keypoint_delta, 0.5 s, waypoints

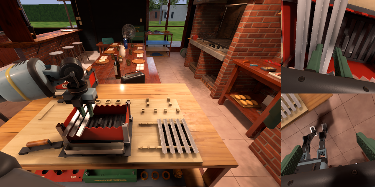R 339 192 155, 0 100 0, 96 0 -29, 110. L -235 365 374, 0 100 0, 100 0 1, 24. Base. Head 17 34. Camera 526, 0 56 83, 100 0 0

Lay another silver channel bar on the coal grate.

R501499500499500500499500500 L556482507495499500504499499 B500500500
